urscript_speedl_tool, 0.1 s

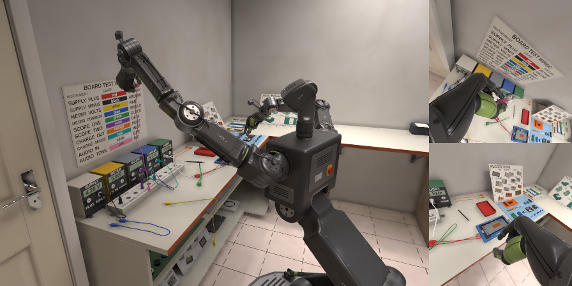R 170 436 1463, -40 91 -8, -21 -1 98, 10, tips 15 29 124, 15 65 126, 6 44 74, -10 41 66, -21 40 59. L -322 116 1123, 28 42 86, 85 -53 -1, 1, tips 14 -35 124, 16 -57 125, 7 -45 63, -11 -42 56, -22 -41 51. Base. Camera 665, -1 32 95, 100 2 0

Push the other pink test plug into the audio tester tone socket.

speedl(in_tool([0.000, 0.000, 0.000, 0.00, 0.00, 0.00]), a=5) # right
rq_move(227) # right
set_thumb([0.000, 0.000, 0.000]) # right
set_index([0.000, 0.000, 0.000]) # right
set_middle([0.000, 0.000, 0.000]) # right
set_ring([0.000, 0.000, 0.000]) # right
set_little([0.000, 0.000, 0.000]) # right
speedl(in_tool([-0.066, -0.026, -0.001, 0.09, -0.14, 0.04]), a=5) # left
rq_move(255) # left
set_thumb([0.000, 0.000, 0.000]) # left
set_index([0.000, 0.000, 0.000]) # left
set_middle([0.000, 0.000, 0.000]) # left
set_ring([0.000, 0.000, 0.000]) # left
set_little([0.000, 0.000, 0.000]) # left
set_base([0.000, 0.000, 0.00])
